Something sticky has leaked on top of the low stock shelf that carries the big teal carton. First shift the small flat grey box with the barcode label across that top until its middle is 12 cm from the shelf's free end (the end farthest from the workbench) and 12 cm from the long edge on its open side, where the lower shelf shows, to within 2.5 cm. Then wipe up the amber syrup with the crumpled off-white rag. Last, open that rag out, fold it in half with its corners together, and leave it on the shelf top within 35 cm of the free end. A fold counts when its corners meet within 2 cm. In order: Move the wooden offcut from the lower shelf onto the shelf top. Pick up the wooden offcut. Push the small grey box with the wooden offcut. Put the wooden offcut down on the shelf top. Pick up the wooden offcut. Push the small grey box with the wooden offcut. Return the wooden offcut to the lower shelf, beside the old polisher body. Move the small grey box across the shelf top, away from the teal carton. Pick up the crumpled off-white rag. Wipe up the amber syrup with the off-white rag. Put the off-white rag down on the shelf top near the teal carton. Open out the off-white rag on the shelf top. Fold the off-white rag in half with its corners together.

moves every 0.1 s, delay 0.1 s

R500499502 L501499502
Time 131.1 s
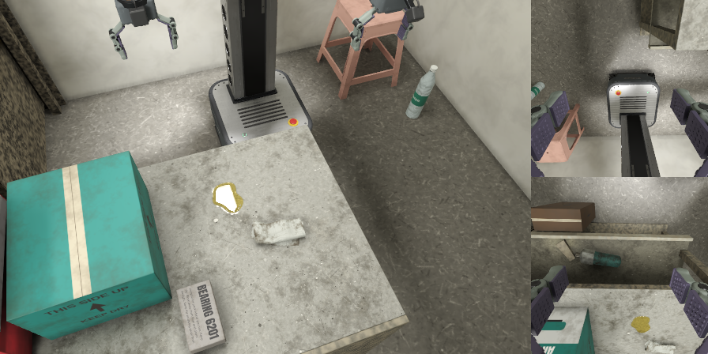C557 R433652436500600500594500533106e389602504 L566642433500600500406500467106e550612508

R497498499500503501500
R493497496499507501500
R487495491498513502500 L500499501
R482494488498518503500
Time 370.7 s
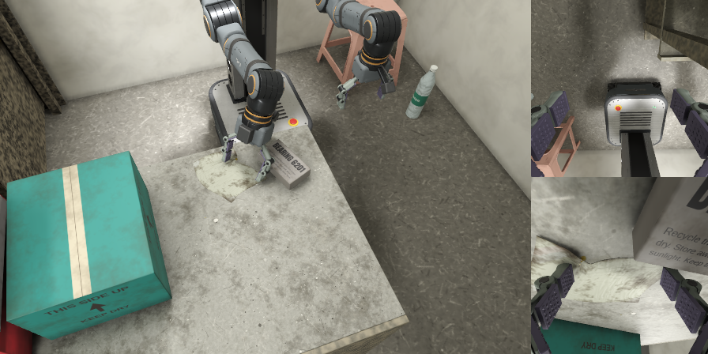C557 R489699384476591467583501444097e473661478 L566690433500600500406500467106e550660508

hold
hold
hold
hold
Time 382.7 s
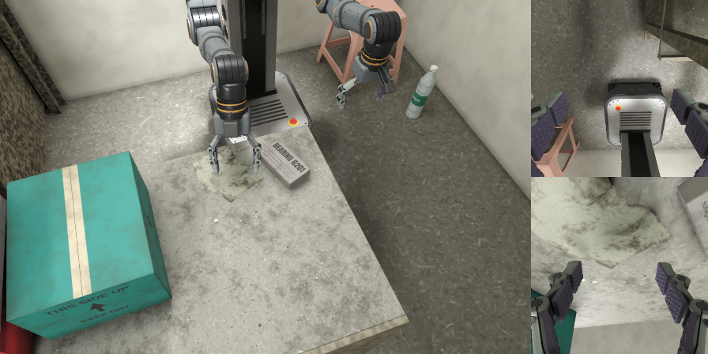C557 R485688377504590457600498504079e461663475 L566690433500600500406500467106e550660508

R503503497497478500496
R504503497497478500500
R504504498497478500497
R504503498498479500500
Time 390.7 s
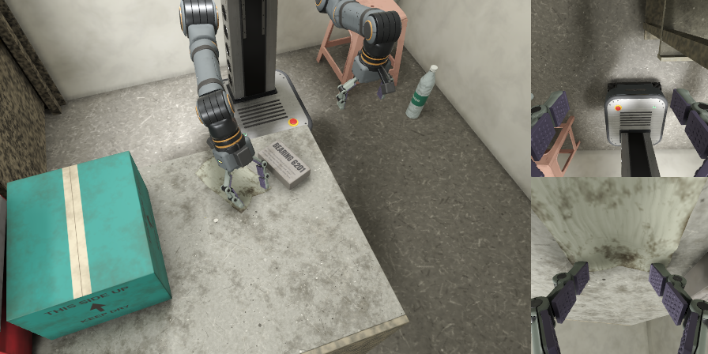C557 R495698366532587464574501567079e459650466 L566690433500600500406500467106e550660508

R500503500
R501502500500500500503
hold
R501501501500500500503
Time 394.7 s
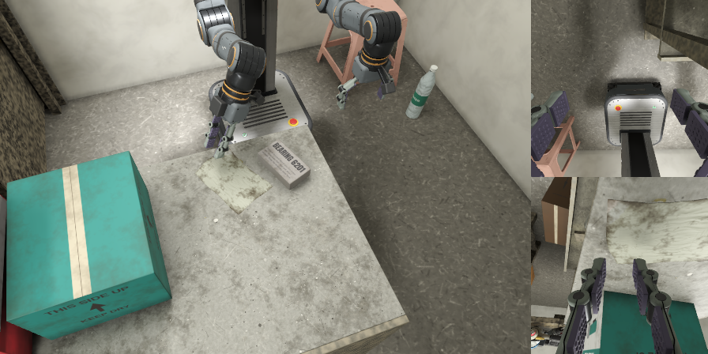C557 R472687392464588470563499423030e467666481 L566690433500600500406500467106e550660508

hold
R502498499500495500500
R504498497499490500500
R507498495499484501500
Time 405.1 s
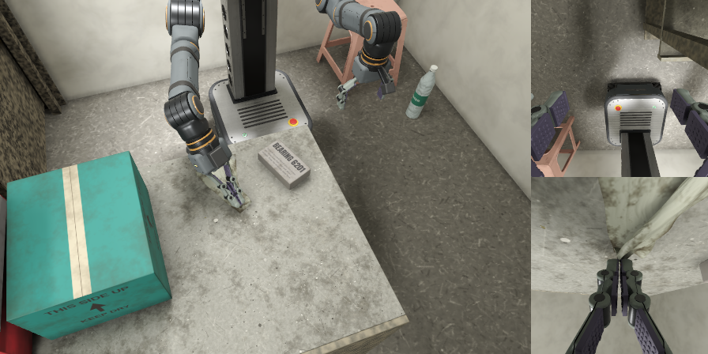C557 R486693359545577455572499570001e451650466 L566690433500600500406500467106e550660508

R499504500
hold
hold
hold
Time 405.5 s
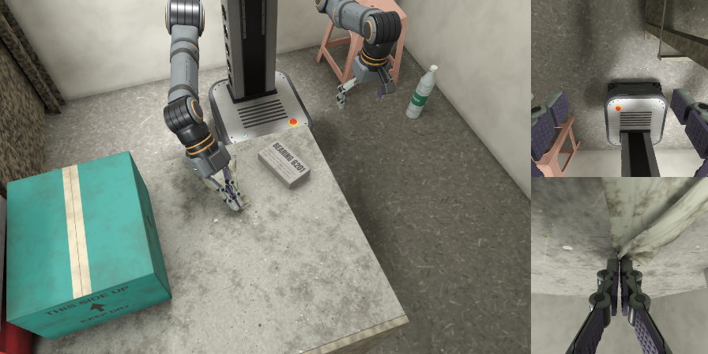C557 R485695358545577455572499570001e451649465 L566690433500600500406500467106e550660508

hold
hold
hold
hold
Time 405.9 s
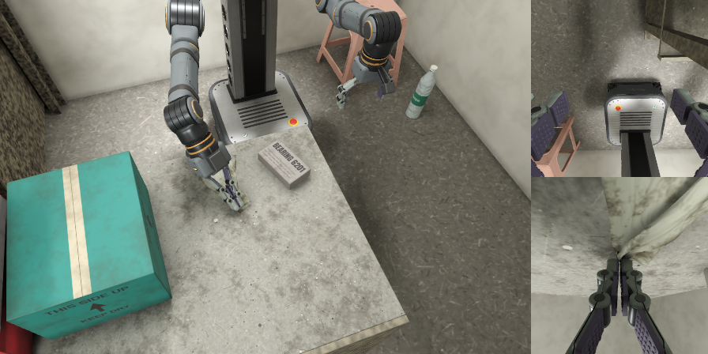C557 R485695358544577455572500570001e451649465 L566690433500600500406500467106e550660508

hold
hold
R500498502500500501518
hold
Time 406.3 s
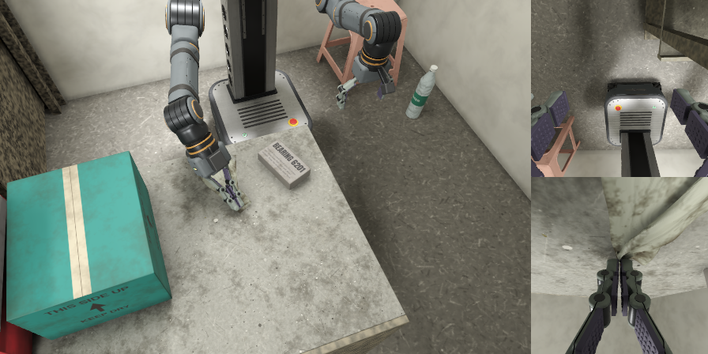C557 R485695358544577455572500570001e451649465 L566690433500600500406500467106e550660508

R500498501
R499499501
R499498500
R498498500
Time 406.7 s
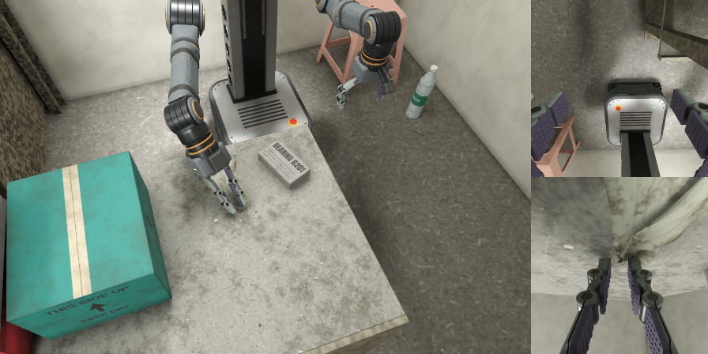C557 R485695358544578455572500570019e451648465 L566690433500600500406500467106e550660508

R498495500
R499493501
R499489502
R499486503
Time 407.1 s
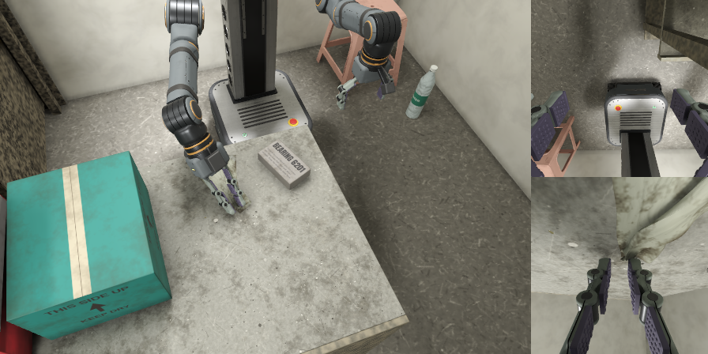C557 R484693357544578455572500570019e451647464 L566690433500600500406500467106e550660508

R498482507500500501500
R497479513501501501500
R496480522502504502500
R496482530503508502500
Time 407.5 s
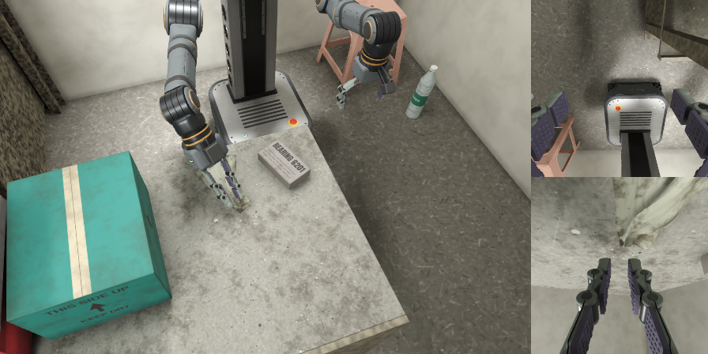C557 R483687359543578455572501569019e450650465 L566690433500600500406500467106e550660508

R496488538503514502500
R496492543504519502497
R496496546504522502497
R497498545505522502500
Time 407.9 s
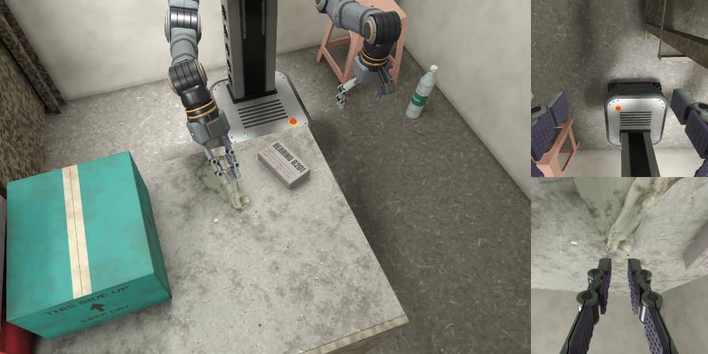C557 R481683372532581451583500555016e446662474 L566690433500600500406500467106e550660508

R498502542505521502500
R498505538505519502500
R499509534504517502500
R500512530504516501500
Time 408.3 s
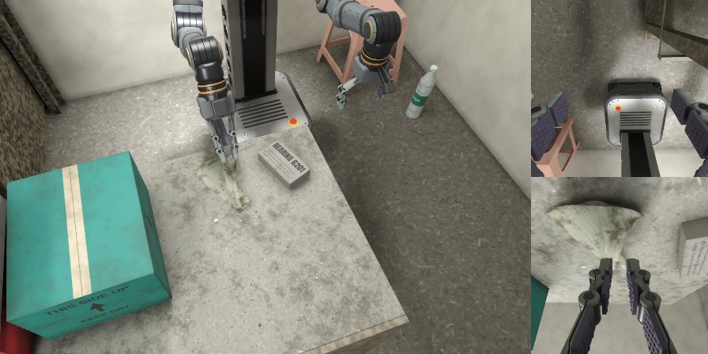C557 R480684386517584449594500533016e447672484 L566690433500600500406500467106e550660508

R501512526504513501500
R501511521504511501500
hold
R500502506501503500500
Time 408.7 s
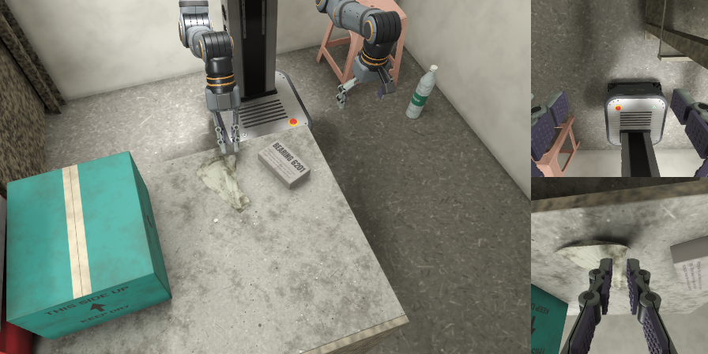C557 R480688395508586450598501517016e451677491 L566690433500600500406500467106e550660508

hold
hold
hold
R501499502499497503500
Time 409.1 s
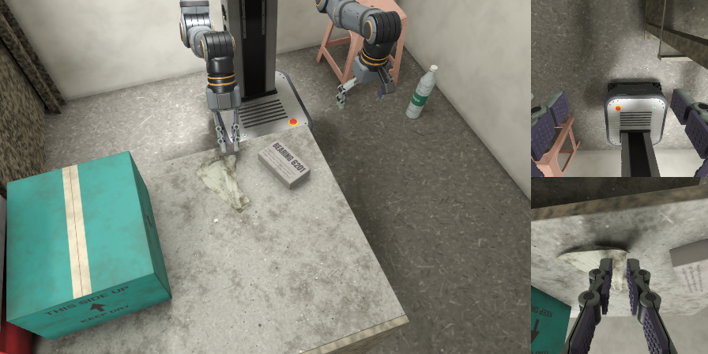C557 R480689395508587450599500516016e452678491 L566690433500600500406500467106e550660508

R501499503498493507503
R501499504496489511503
R500499504495486513500
R501499505494484514500
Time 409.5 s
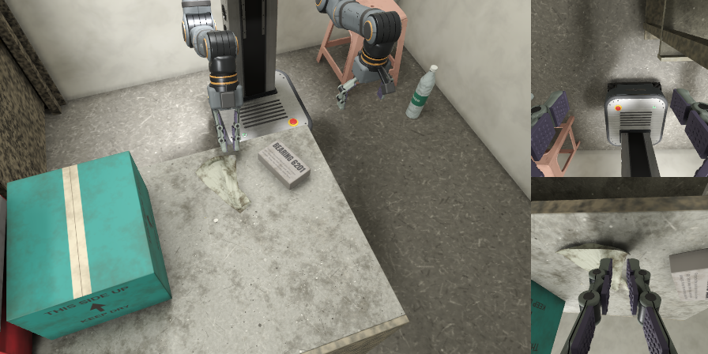C557 R480689396505586449596509525018e453678493 L566690433500600500406500467106e550660508

R500499505494484515500
R501500505494484515500
R501499504494484515500
R501499505495484515500
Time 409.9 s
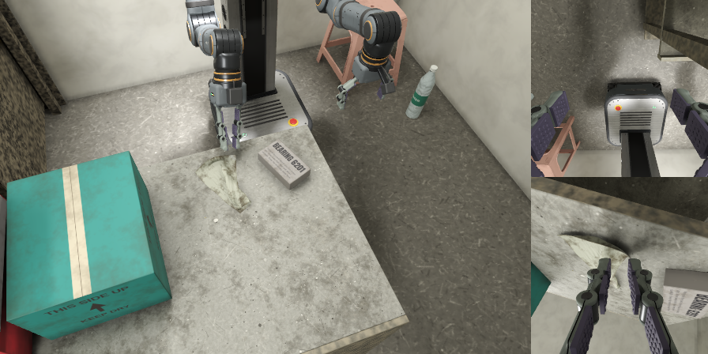C557 R480689397501582443586528542019e456681497 L566690433500600500406500467106e550660508

R501499505495484515500
R500499505495484514500
R501499504494484514503
R500498504494485514500
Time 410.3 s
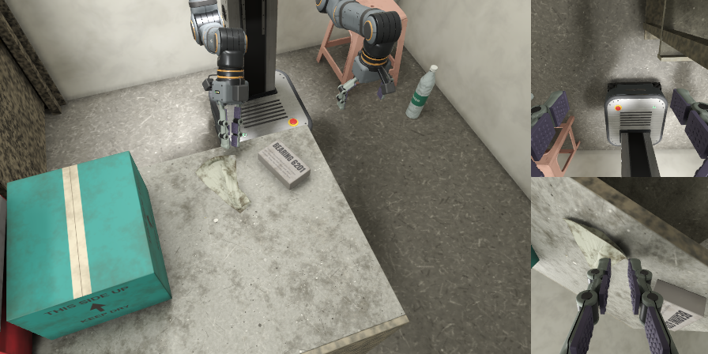C557 R481689399498578438570546555019e458682502 L566690433500600500406500467106e550660508

R501499505494485515500
R501500504494484515500
R502502504494484515500
R502503502495485516500
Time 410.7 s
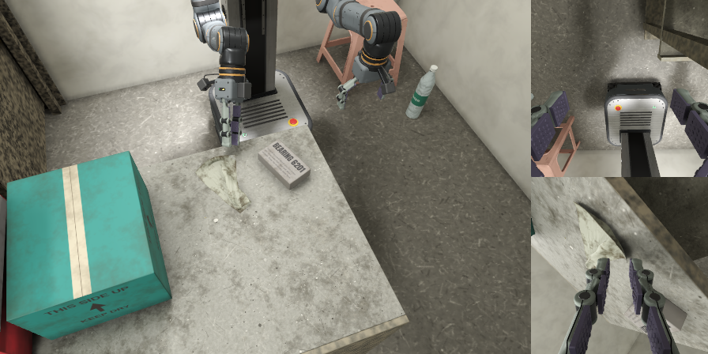C557 R481689400497573431548561563022e459684507 L566690433500600500406500467106e550660508

R502504501495487517500
R503506500496488518500
R503508499496488518500
R503507499496490516500
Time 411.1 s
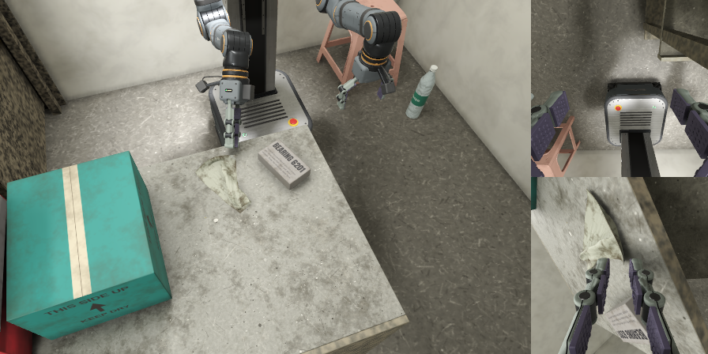C557 R482691400494568427523572565022e461686512 L566690433500600500406500467106e550660508

R502506499497492512500
R501503500498495507500
hold
R500499501
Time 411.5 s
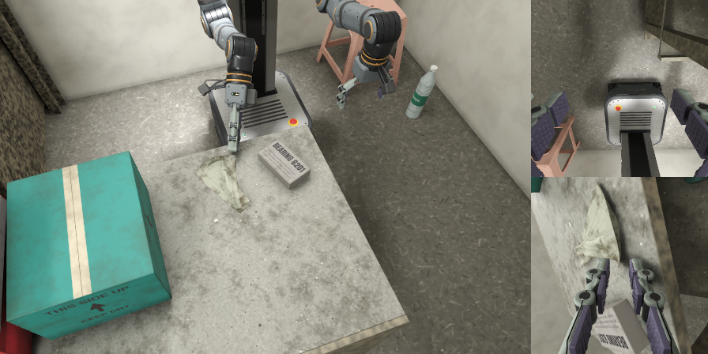C557 R482693399492565424507576564022e463686515 L566690433500600500406500467106e550660508

hold
hold
R500499499
R500500496
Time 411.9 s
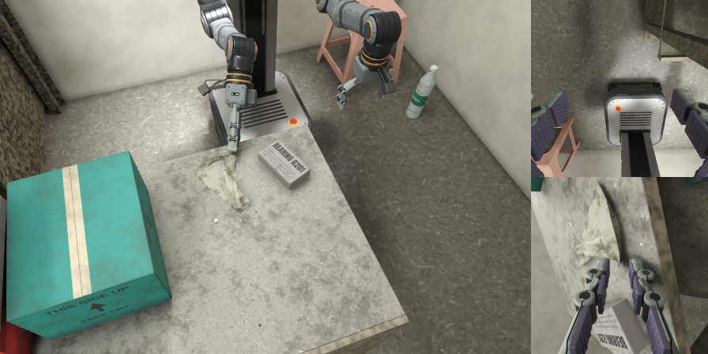C557 R482694399492564424506577564022e463686515 L566690433500600500406500467106e550660508

R499500493
R499500492
R499500493
R499499493
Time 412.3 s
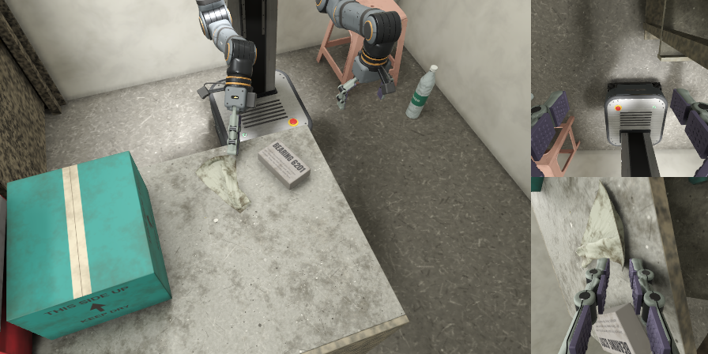C557 R482694397492564424506577564022e463686513 L566690433500600500406500467106e550660508

R499499493
R499499493
R499499494
R500498496
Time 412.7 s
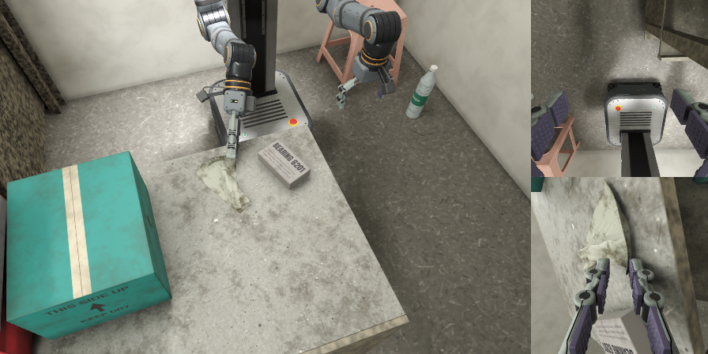C557 R482694394492564424506577564022e462685510 L566690433500600500406500467106e550660508

R500498498
hold
hold
hold
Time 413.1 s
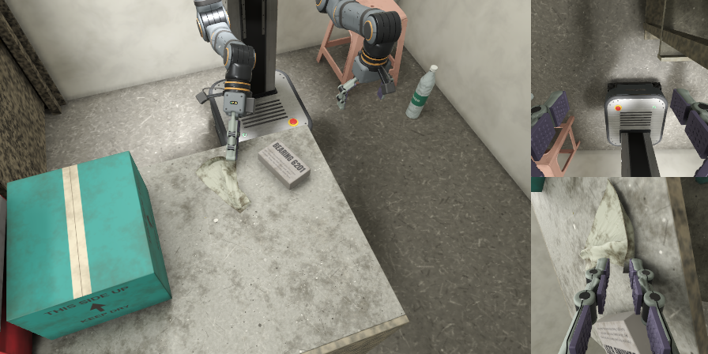C557 R482694393492564424506577564022e461685509 L566690433500600500406500467106e550660508

R500499501500500500478
hold
hold
hold
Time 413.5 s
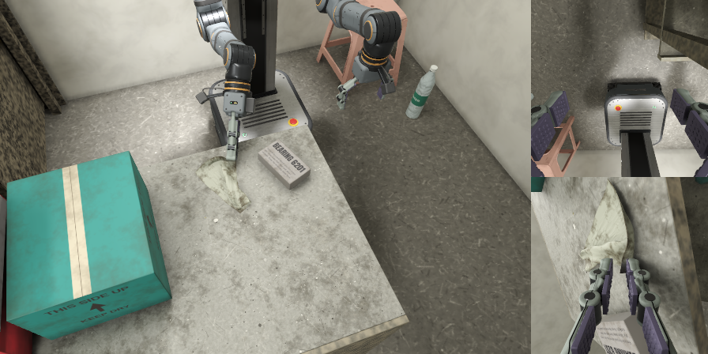C557 R482694393492564424506576564009e461685509 L566690433500600500406500467106e550660508

hold
hold
hold
hold
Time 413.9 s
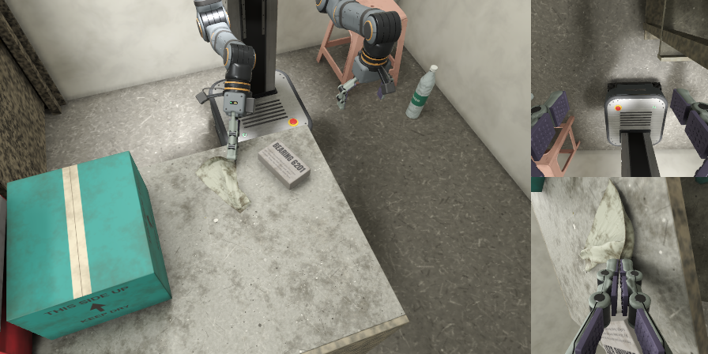C557 R482694393492564424506576564001e461685509 L566690433500600500406500467106e550660508

hold
hold
hold
R499498502499502496500
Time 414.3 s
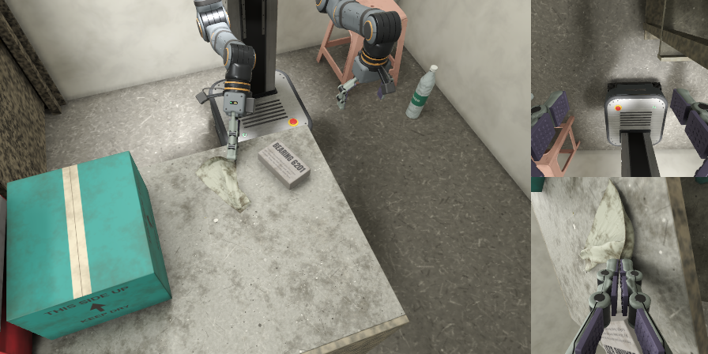C557 R482694393492564424506576564001e461685509 L566690433500600500406500467106e550660508

R499497502499504492500
R497496503499506487500
R497495503499508485500
R496496504499508483500
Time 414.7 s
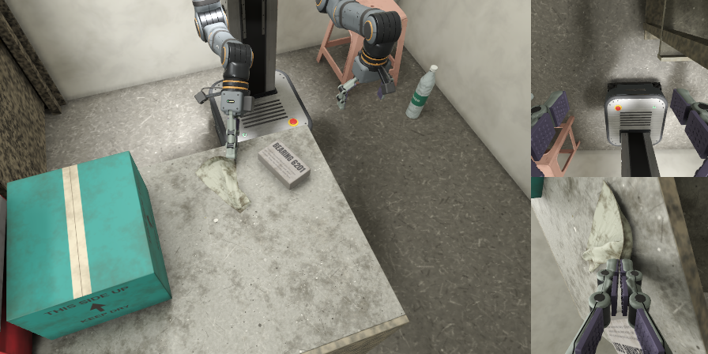C557 R481693393495564424518576563001e460685509 L566690433500600500406500467106e550660508

R497495504499508483500
R496496504500508483500
R496495504500508482500
R495496503500508482500
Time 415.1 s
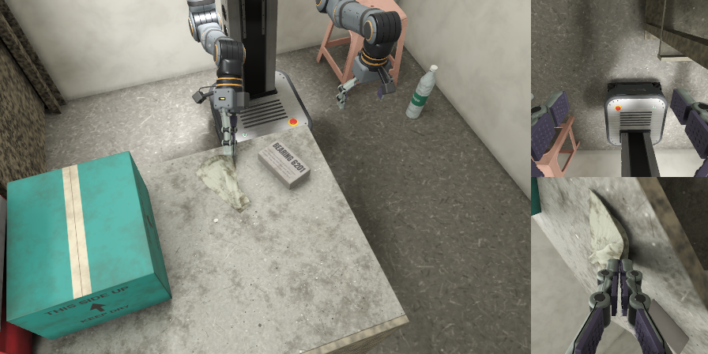C557 R480692394501564423539570559001e455686509 L566690433500600500406500467106e550660508

R495495503501508482500
R495495503501508482500
R494494503502508482500
R492495502502507481500
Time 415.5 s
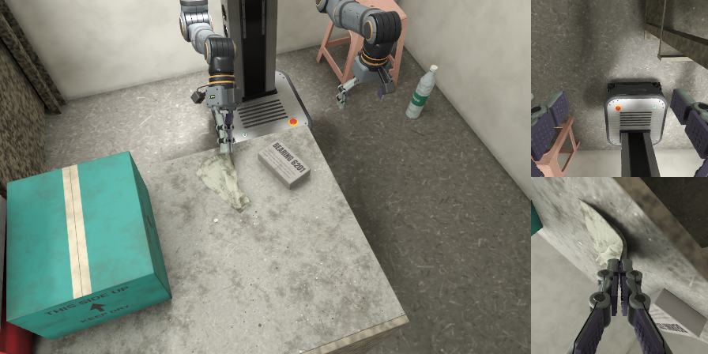C557 R478691395508564424560558555001e448686509 L566690433500600500406500467106e550660508

R491494501503507481500
R491495500503507481500
R491495499504507481500
R491496499504507481500
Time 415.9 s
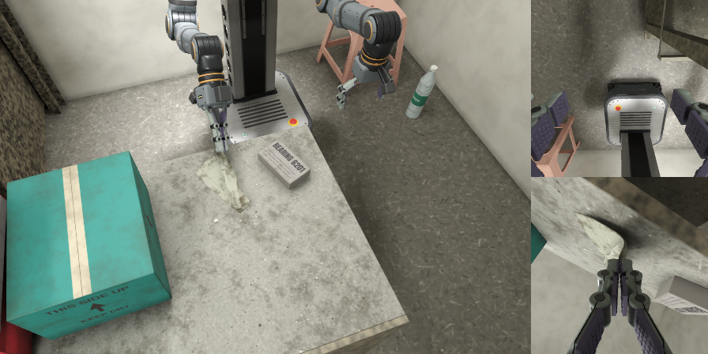C557 R475689395516564425576540551001e438684507 L566690433500600500406500467106e550660508

R491497499505507481500
R491498498506507481500
R491498497506507481500
R491498496506507480500
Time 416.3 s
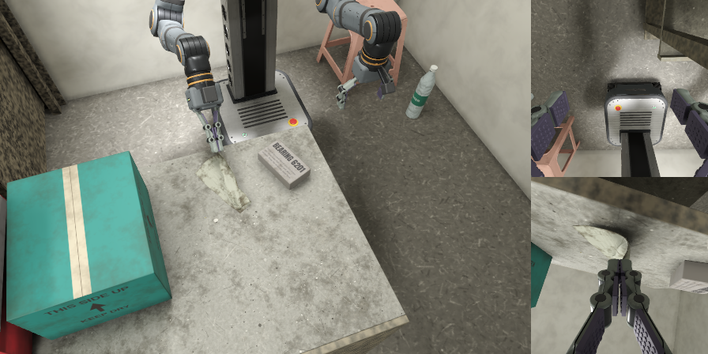C557 R472689394525564428587517545000e427681505 L566690433500600500406500467106e550660508

R491498497507507480500
R491498496507507480500
R491498496508507481500
R491499496508507481500
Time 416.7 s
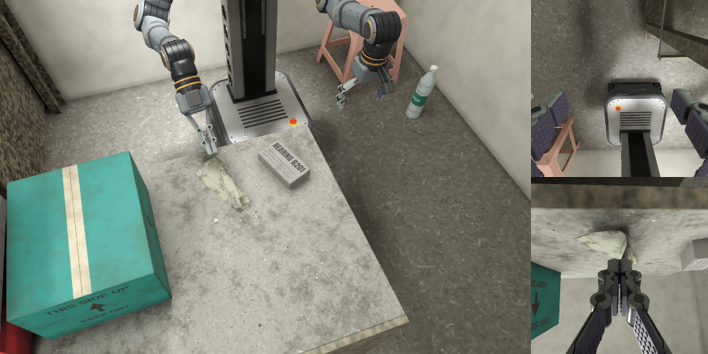C557 R468688392534563431592491538000e417676503 L566690433500600500406500467106e550660508

R491499496508506482500
R492500497508506484500
R494500497507505487500
R497500499504503491500
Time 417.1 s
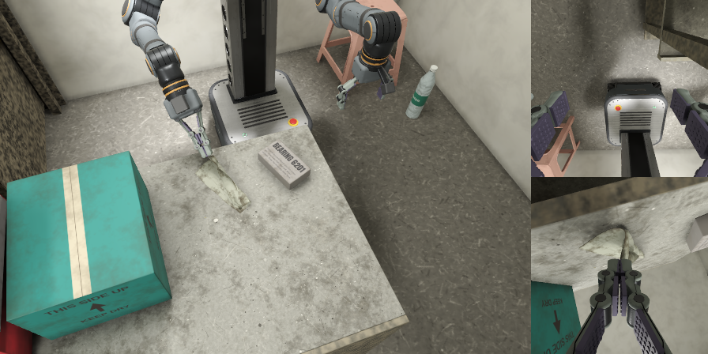C557 R465689391542562434590468528000e410671501 L566690433500600500406500467106e550660508

R499499500
hold
hold
hold
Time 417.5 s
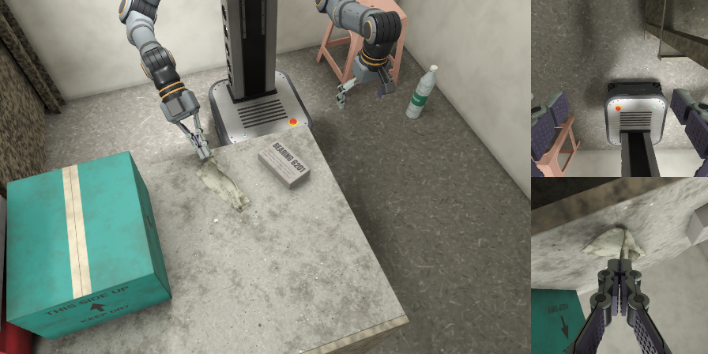C557 R465689390545561435589462526000e409670501 L566690433500600500406500467106e550660508

hold
hold
hold
R500498501500501500524
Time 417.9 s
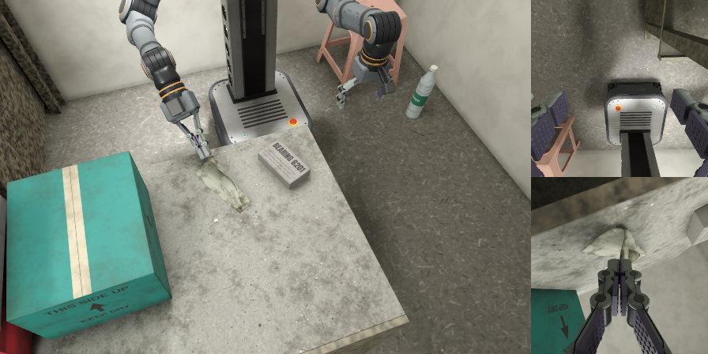C557 R465689390545561435589462526000e409670501 L566690433500600500406500467106e550660508

hold
hold
hold
hold
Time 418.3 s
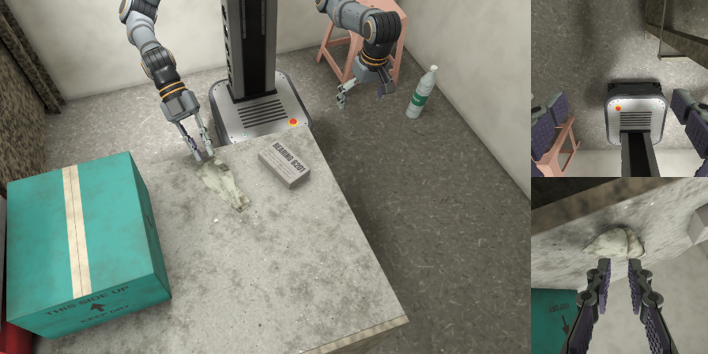C557 R465689390544561435589462525024e409670501 L566690433500600500406500467106e550660508

hold
hold
hold
hold
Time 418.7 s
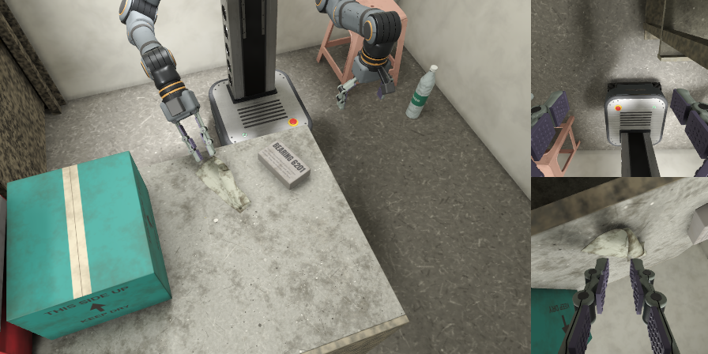C557 R465689390544561435589462525024e409670501 L566690433500600500406500467106e550660508

hold
hold
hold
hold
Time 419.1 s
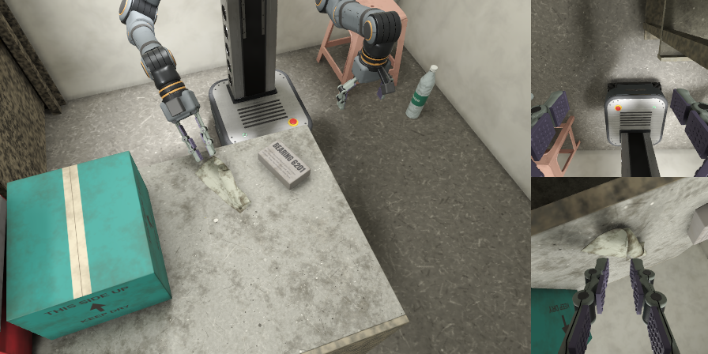C557 R465689390544561435589462525024e409670501 L566690433500600500406500467106e550660508

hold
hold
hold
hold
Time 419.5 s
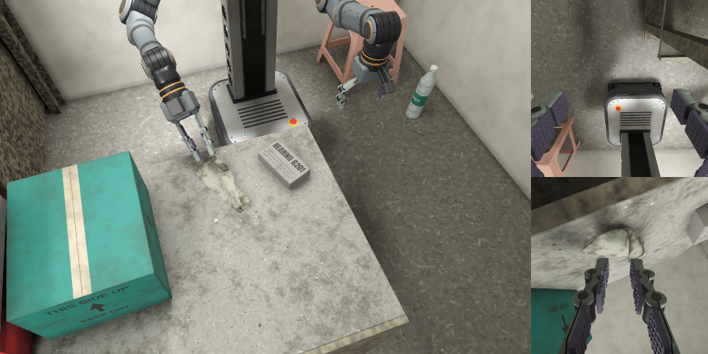C557 R465689390544561435589462525024e409670501 L566690433500600500406500467106e550660508

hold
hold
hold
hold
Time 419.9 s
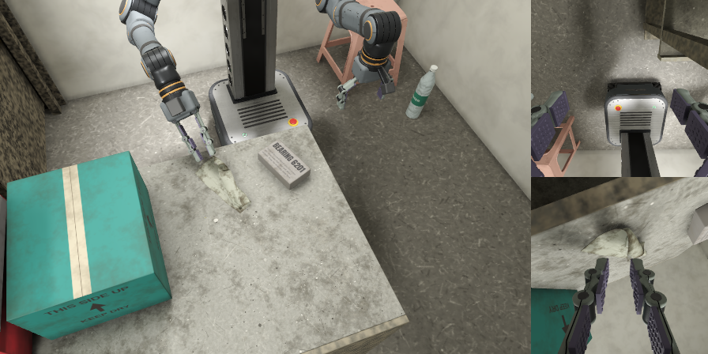C557 R465689390544561435589462525024e409670501 L566690433500600500406500467106e550660508

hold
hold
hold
R500499502501497496500
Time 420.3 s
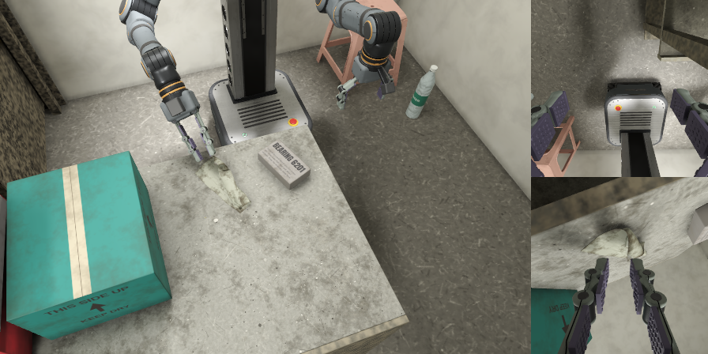C557 R465689390544561435589462525024e409670501 L566690433500600500406500467106e550660508

R499500502501495492500
R497500502502492487500
R495500502503491483497
R496500501504491481500
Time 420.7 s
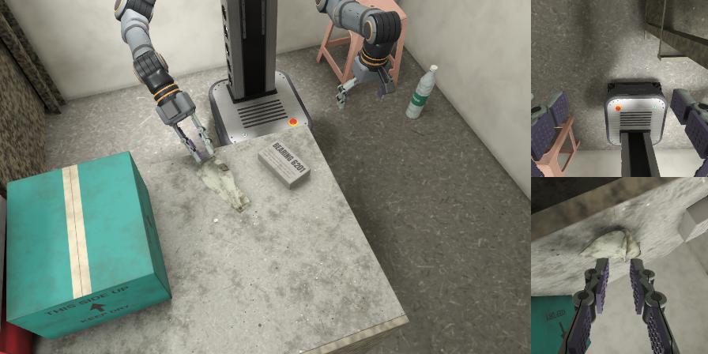C557 R464689390555557439583452530024e406668501 L566690433500600500406500467106e550660508

R497500501505491481500
R500500499506491481500
R502501499508490482500
R504502498509490482500
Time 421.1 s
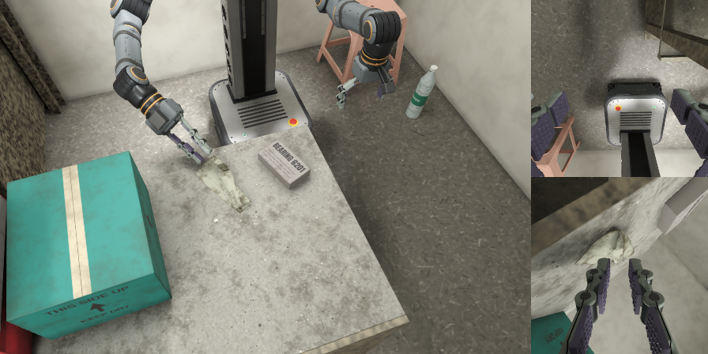C557 R463690390573546450566433534021e405666499 L566690433500600500406500467106e550660508

R505502498509490483500
R505501498508492485500
R505501499506494488500
R503500500504496493500
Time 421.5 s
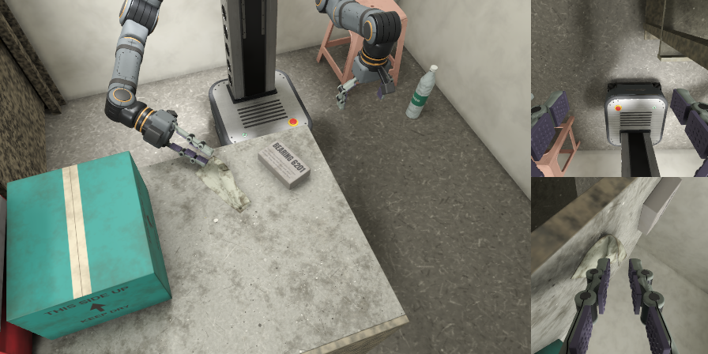C557 R464691388587534464546417532021e412666492 L566690433500600500406500467106e550660508

hold
hold
hold
R503499500
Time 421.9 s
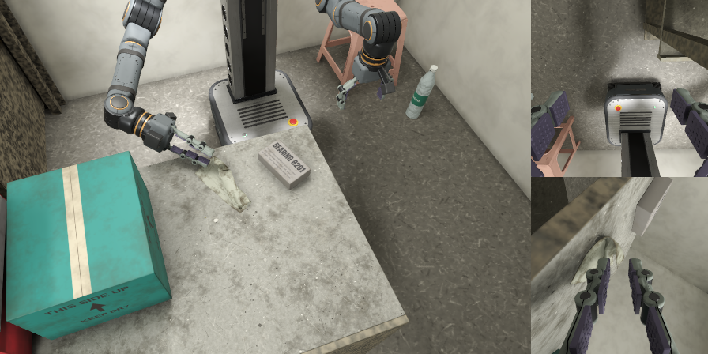C557 R465692388589531467542415531021e415666488 L566690433500600500406500467106e550660508

R505499499
R508500497
R509500496
R510501496500501499500
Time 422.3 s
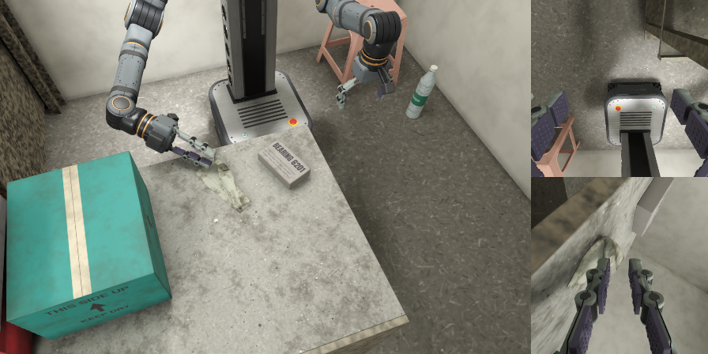C557 R466692387589531467542415531021e417666488 L566690433500600500406500467106e550660508

R511500496
R511500496
R510500496
R509501497
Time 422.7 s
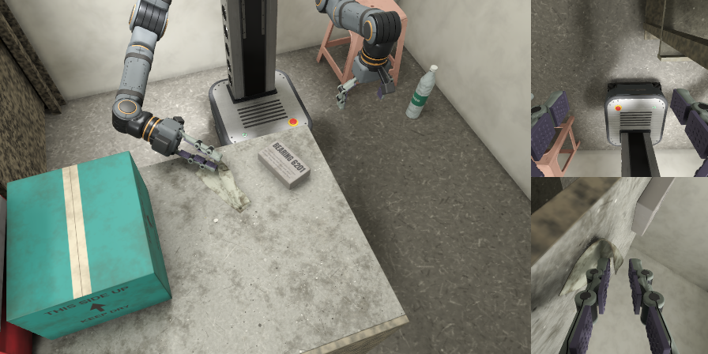C557 R470693385589531466541414531021e420666486 L566690433500600500406500467106e550660508

R508500498
hold
hold
hold
